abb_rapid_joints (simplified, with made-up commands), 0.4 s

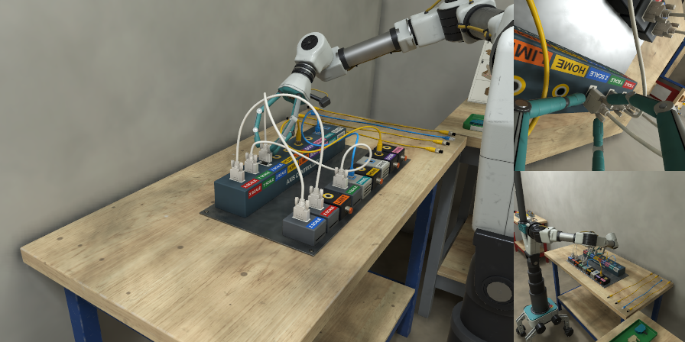R joints 99 61 -121 82 -32 59 86, 573 -208 116, 2 71 -70, 4 70 71, 36, tips 0 -30 199, 19 8 200, -20 9 201. Torso joints 373. Base. Camera -17 684 532, 52 -75 -41, -82 -57 0
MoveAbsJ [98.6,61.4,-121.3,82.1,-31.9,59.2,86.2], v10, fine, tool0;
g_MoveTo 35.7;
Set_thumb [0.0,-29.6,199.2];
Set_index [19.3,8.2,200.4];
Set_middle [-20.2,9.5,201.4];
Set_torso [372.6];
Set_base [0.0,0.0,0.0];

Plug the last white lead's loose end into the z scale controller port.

MoveAbsJ [98.7,61.1,-121.2,82.5,-32.1,58.7,86.7], v20, fine, tool0;
g_MoveTo 20.2;
Set_thumb [0.0,-30.1,199.5];
Set_index [8.8,7.2,197.9];
Set_middle [-10.1,7.9,199.2];
Set_base [-0.1,0.1,0.0];
